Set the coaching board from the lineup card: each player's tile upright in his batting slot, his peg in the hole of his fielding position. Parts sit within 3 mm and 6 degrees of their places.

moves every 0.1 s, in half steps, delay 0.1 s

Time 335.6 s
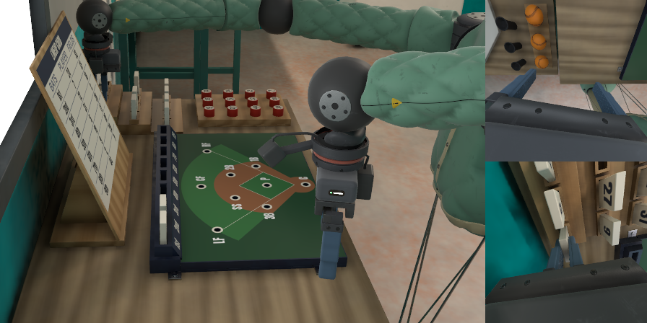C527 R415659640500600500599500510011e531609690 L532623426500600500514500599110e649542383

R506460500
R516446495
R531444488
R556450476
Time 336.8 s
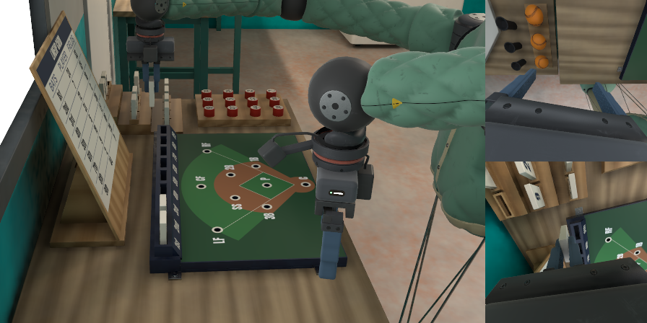C527 R456645619500600500599500510011e545605709 L532623426500600500514500599110e649542383

R592502443e502502502
R589502438
R587502430
R582504424
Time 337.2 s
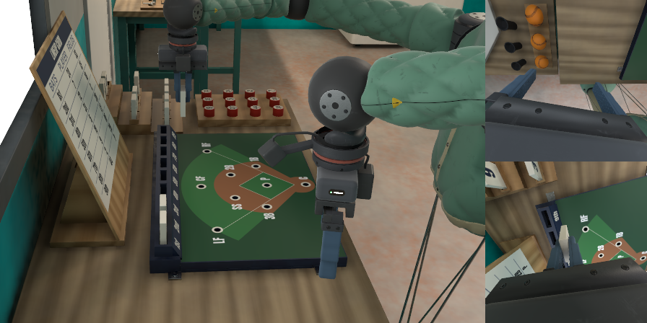C527 R475646605500600500599500510011e545605709 L532623426500600500514500599110e649542382

R574504419
R561504412
R549504403
R530502396e446500422
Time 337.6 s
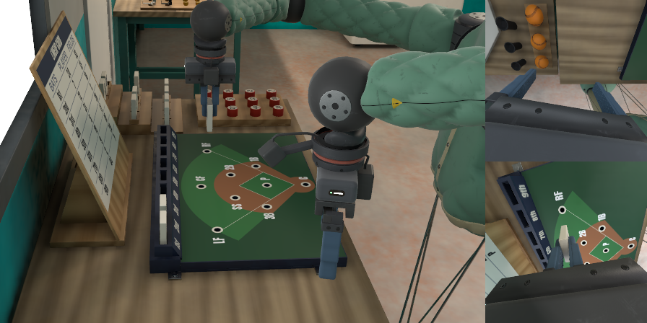C527 R489647586500600500600500510011e538606700 L532623426500600500514500599110e649542382

R510502392e442498412
R492502395e443498402
R477504400
R463502401
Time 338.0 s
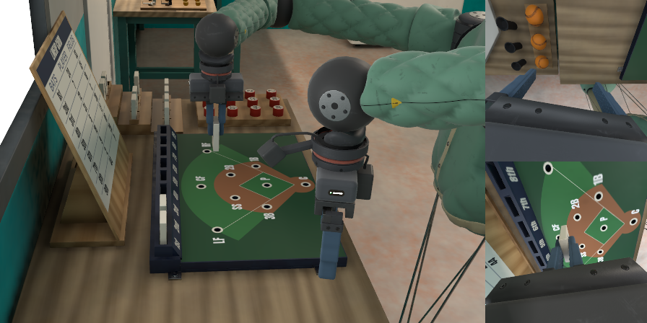C527 R490648563501600500599499510011e526605680 L532624426500600500514500599110e649542383

R453500406
R446502410
R446504416
R449506426
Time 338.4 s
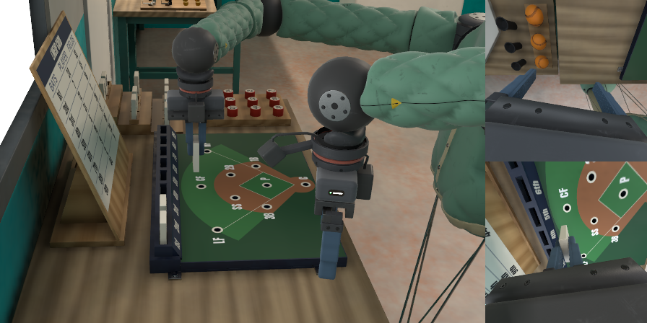C527 R479650542501600500599499510011e518605659 L532623426500600500514500599110e649542383

R453506436
R461508451
R472510466
R483510481
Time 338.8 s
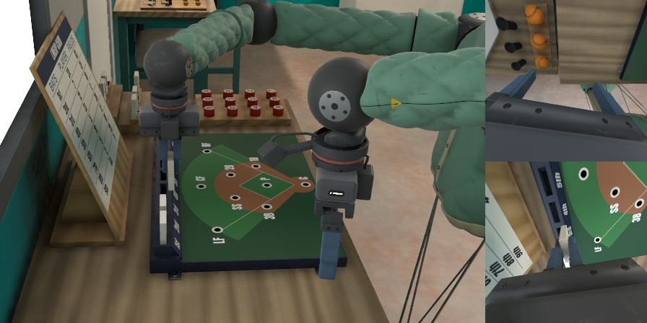C527 R469652528501600500599499510011e514605645 L532623426500600500514500599110e649542383

R495510492
R500510500
R502508502
hold
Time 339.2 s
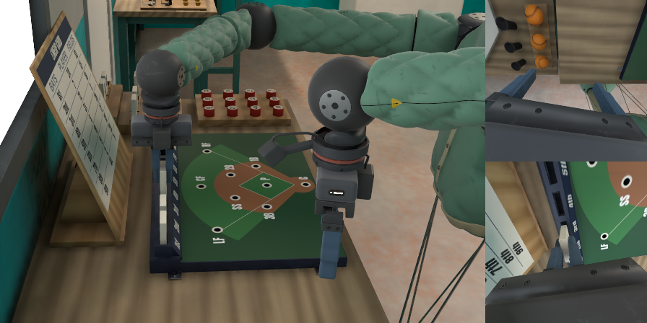C527 R467655526500600500599500510011e514607644 L532623426500600500514500599110e649542383

hold
hold
hold
R502506502
R502518504
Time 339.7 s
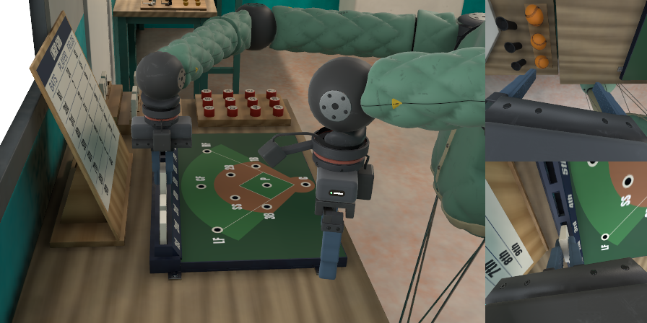C527 R467656526500600500599500510011e514607644 L532623426500600500514500599110e649542383

R502526504
R502526502
R502524502
R502520502
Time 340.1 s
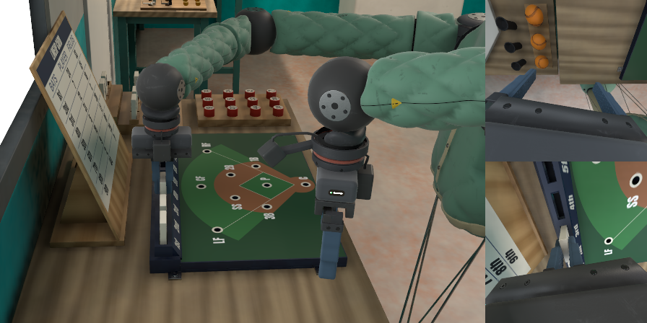C527 R467662526500600500599500510011e514611644 L532623426500600500514500599110e649542383

R502514502
R502506502
R502500502
hold
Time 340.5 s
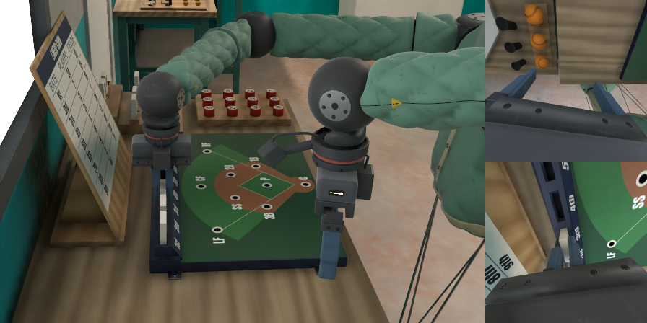C527 R467665526500600500599500510011e514612644 L532623426500600500514500599110e649542383

hold
R502498502500500500520
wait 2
R504496500
R504494500
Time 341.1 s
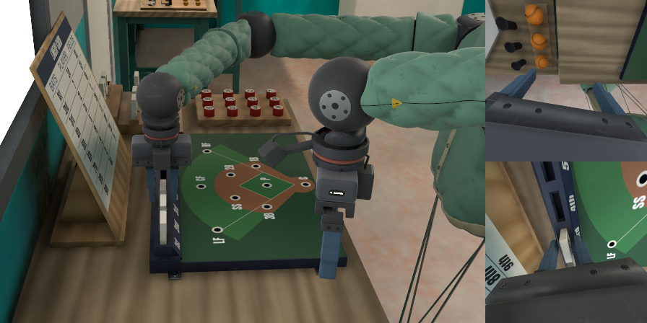C527 R467665526501600500599499510031e514612644 L532623426500600500514500599110e649542383

hold
R502484502
R502468502
R502450506
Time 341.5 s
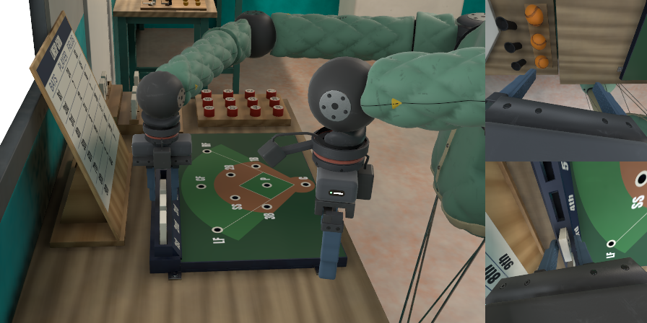C527 R467663526500600500599500510031e514610644 L532623426500600500514500599110e649542383

R501436514
R500436534
R498450560
R496470582
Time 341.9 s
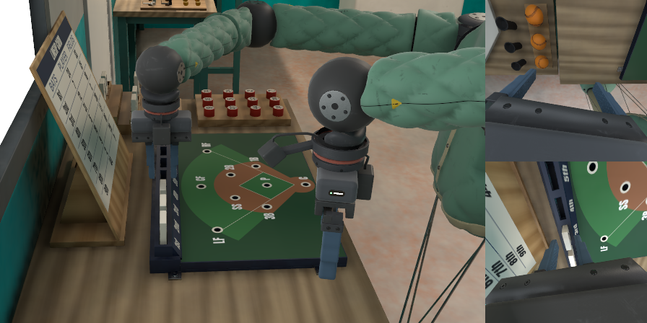C527 R466651532500600500599500510031e515604651 L532623426500600500514500599110e649542383

R493486598
R492496608
R494504604
R492504604
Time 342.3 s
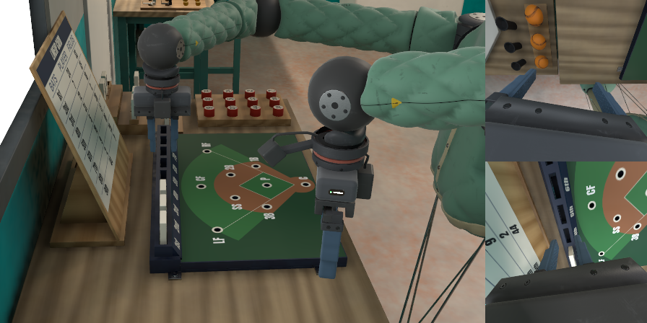C527 R465649553500600499599500510031e521604669 L532623426500600500514500599110e649542383

R492504606
R494504606
R492506608
R492506606
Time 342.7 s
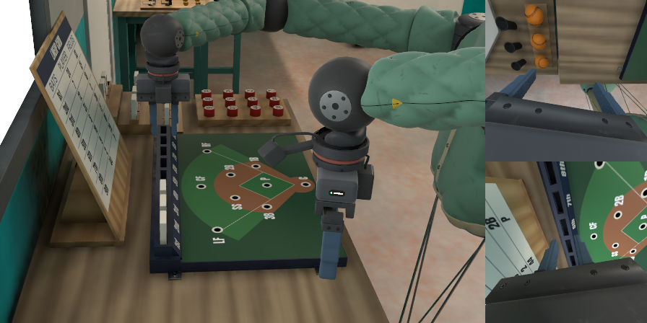C527 R463650576500600500599500510031e529606687 L532623426500600500514500599110e649542383

R492504606
R492504604
R492504606
R494504606e540498555
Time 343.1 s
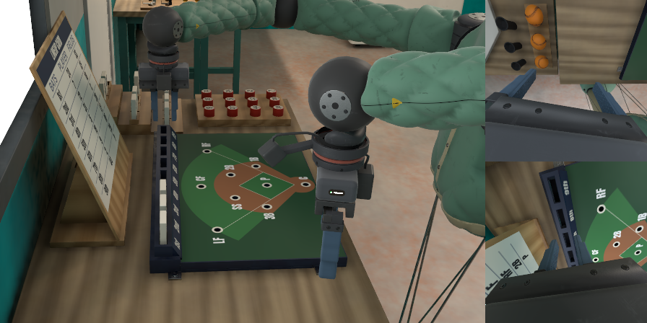C527 R461652600500600500599500510031e539608702 L532623426500600500514500599110e649542383

R494504606e540498551
R492504604
R493506602
R493508600
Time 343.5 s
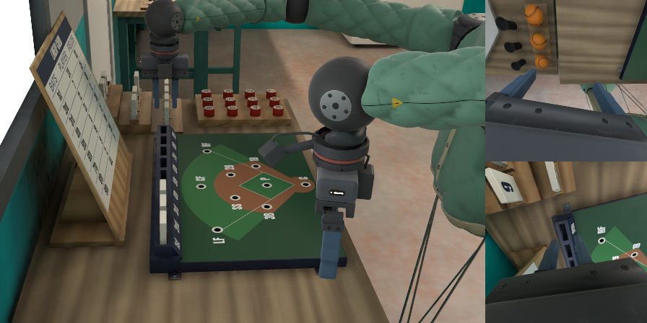C527 R459654623500600500599500510031e549608714 L532623426500600500514500599110e649542383

R493510590
R497510570
R498512556
R499512538
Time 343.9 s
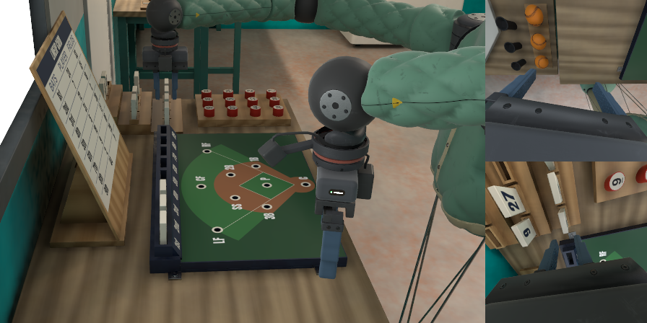C527 R457656641501600499599500510031e556609720 L532623426500600500514500599110e649542383

R501512520
R501510508
hold
hold
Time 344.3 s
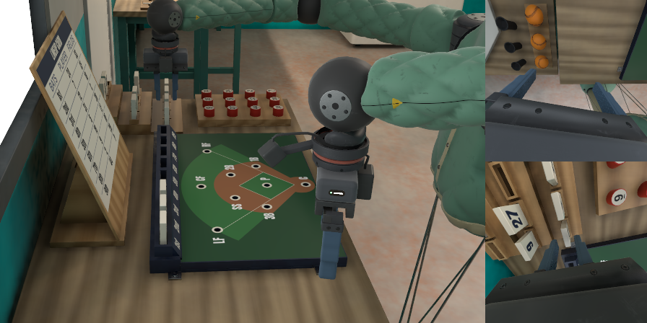C527 R457659644501600500599499510031e557610721 L532623426500600500514500599110e649542383

R502496500500500502500
hold
hold
R502516502
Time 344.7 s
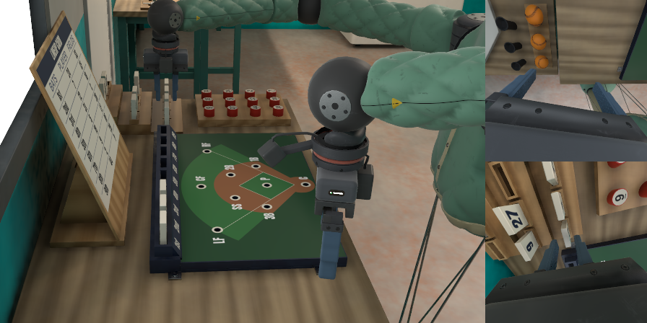C527 R457659644500600500599500510031e557610721 L532623426500600500514500599110e649542383

R502536502
R502544502
R502540500
R504528500
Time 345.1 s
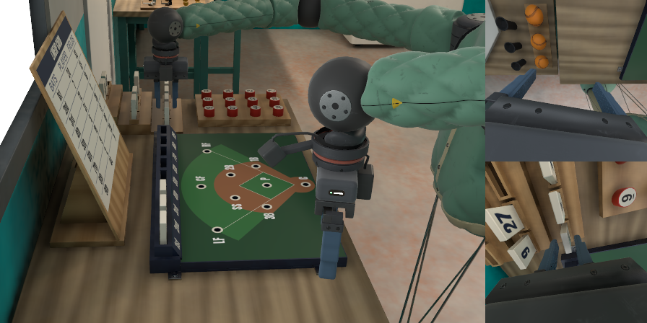C527 R457667644500600500599500510031e558614721 L532623426500600500514500599110e649542383

R504514500
R502504502
R502500502
hold
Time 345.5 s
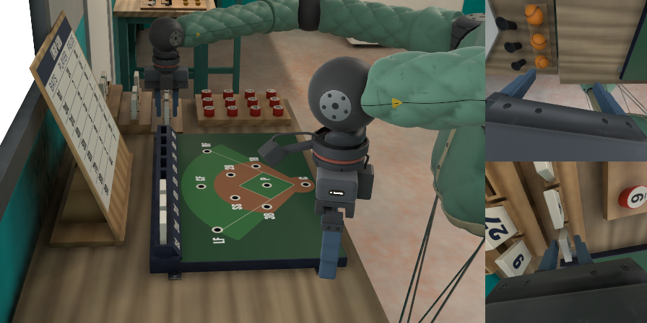C527 R457670644500600500599500510031e558615721 L532623426500600500514500599110e649542383

R502498500500500500469
hold
hold
hold
hold
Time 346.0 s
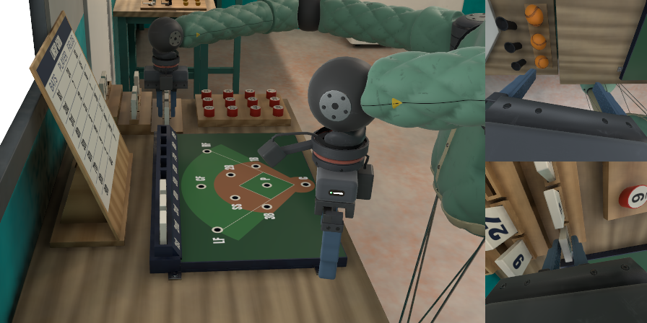C527 R457670644500600500599500510011e558615721 L532623426500600500514500599110e649542383

hold
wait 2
R502478502
R502458500e489480491
R503444488e487476489
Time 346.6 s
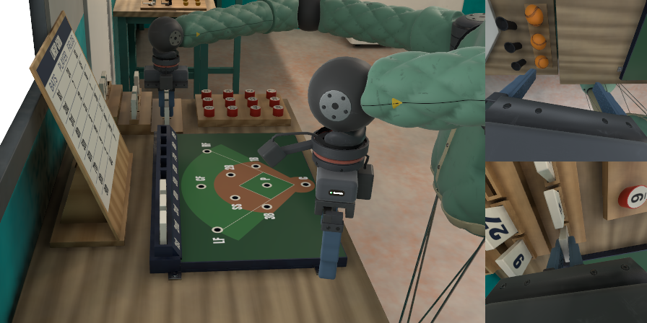C527 R457668644500600500599500510011e557613721 L532623426500600500514500599110e649542383

R506442470e477478480
R508450440e464482467
R508462412
R512476397
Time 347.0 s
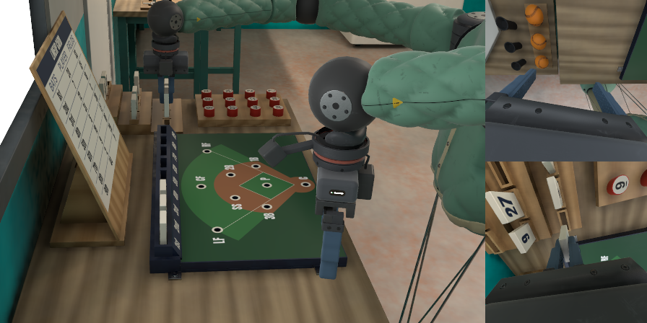C527 R458657634500600500599500510011e552609716 L533623426500600500514500599110e649542382

R512486393
R512490395
R512490393
R512490393
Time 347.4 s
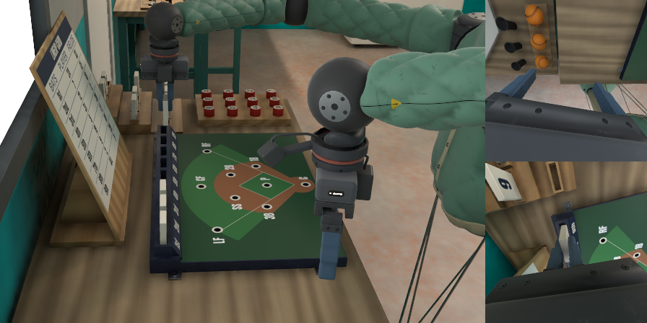C527 R460654610500600500599500510011e541608704 L532623426500600500514500599110e649542383

R512490391e447492428
R512490391e448494420
R512490393e452498422
R512492393
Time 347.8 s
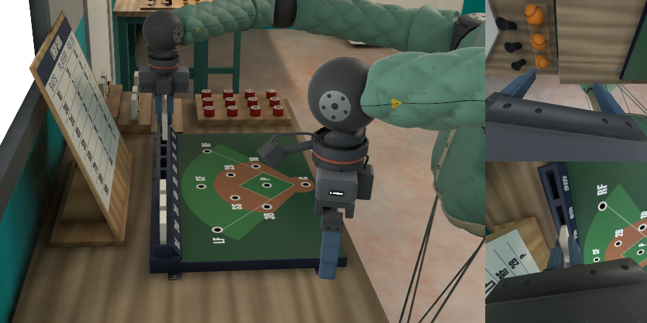C527 R462653585500600500599500510011e530606689 L532623426500600500514500599110e649542383

R512492395
R514492391
R512492395
R511494405
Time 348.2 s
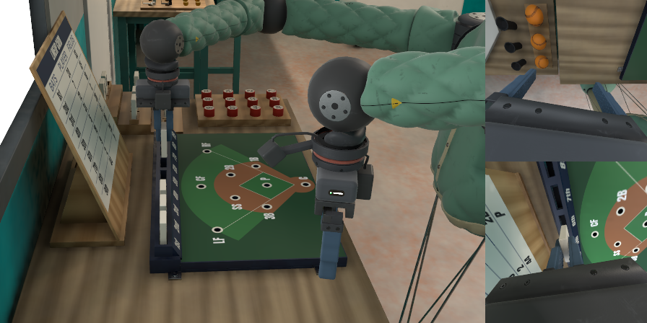C527 R464652562500600500600500510011e522606671 L532623426500600500514500599110e649542383

R510496415
R509502432
R508506450
R504508474
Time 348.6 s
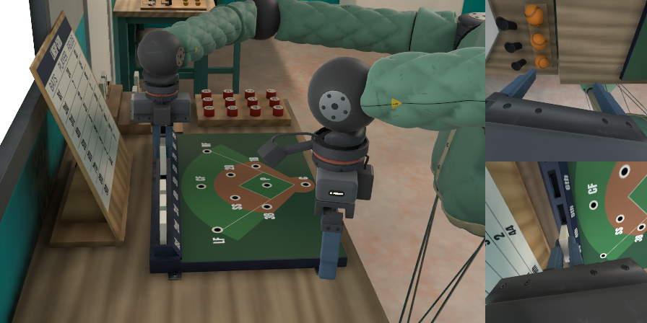C527 R465652544500600500599500510011e517606658 L532623426500600500514500599110e649542383

R503510490
R502510498
R502508502
hold
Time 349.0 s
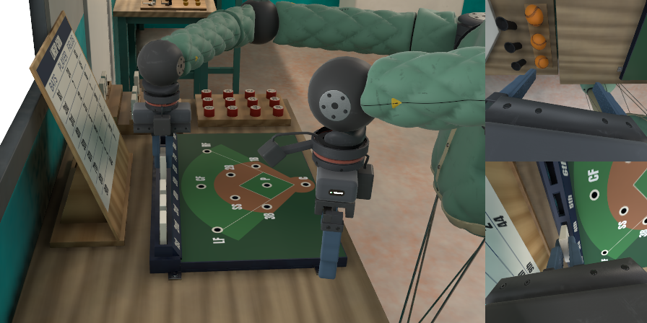C527 R465655541500600500599500510011e517607657 L532623426500600500514500599110e649542383

hold
hold
hold
R502506502
R502518502
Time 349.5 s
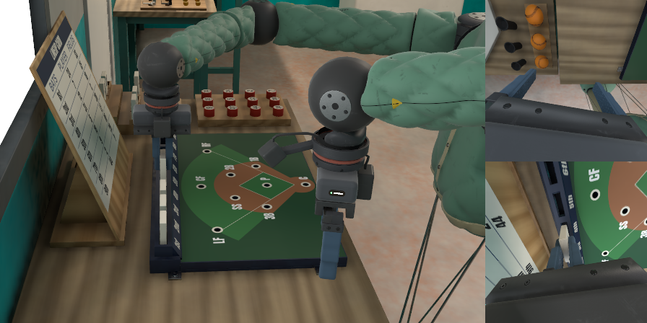C527 R465656541500600500599500510011e517608657 L532623426500600500514500599110e649542383

R502524502
R504526500
R504524500
R504522502
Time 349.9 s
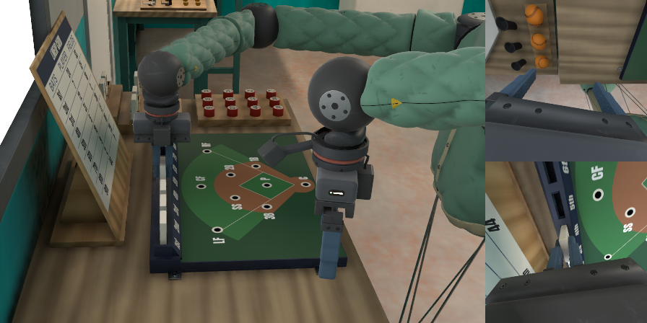C527 R466662541500600500599500510011e517611657 L532623426500600500514500599110e649542383

R502514502
R502508502
hold
hold
